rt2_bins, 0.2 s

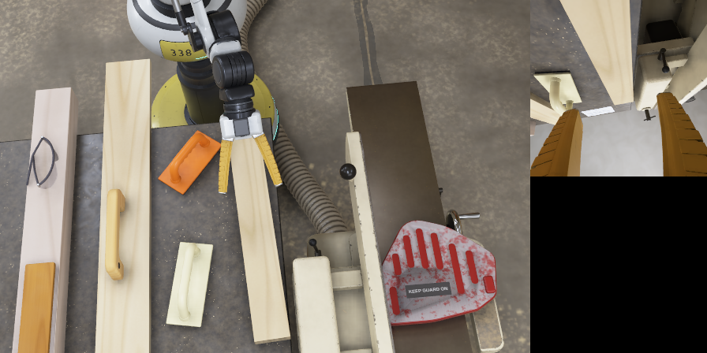R 670 151 1001, 77 5 -64, -6 100 0, 97. Camera 1313 209 2349, -44 -2 -90, 7 100 -5

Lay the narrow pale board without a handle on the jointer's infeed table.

0 128 128 114 128 128 128 32
